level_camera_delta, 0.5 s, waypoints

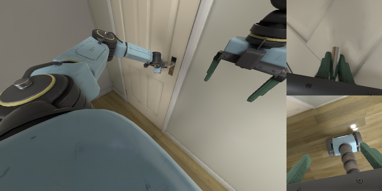R 259 186 226, 0 100 0, 64 0 -77, 110. L 138 396 703, 31 67 67, 15 -73 66, 17. Camera 1367, 0 71 71, 100 0 0

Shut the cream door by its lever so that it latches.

R502501502500500500500 L496472511530502530483
